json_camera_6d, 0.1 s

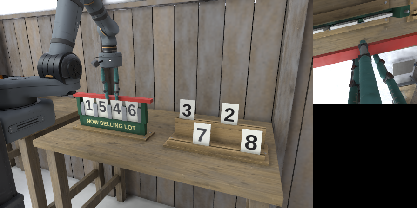R -199 -37 1026, 2 96 28, 99 -6 11, 43. Base. Camera 462, -2 -96 -27
{"arm": {"position": [-0.199, -0.037, 1.026], "rotation": [-0.124, -0.273, 0.954, 0.992, -0.056, 0.113], "gripper": 0.043}, "base": [0.000, 0.000, 0.000]}

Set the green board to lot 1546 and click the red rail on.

{"arm": {"position": [-0.213, -0.068, 1.065], "rotation": [-0.116, -0.274, 0.955, 0.993, -0.054, 0.105], "gripper": 0.035}, "base": [0.000, 0.000, 0.000]}
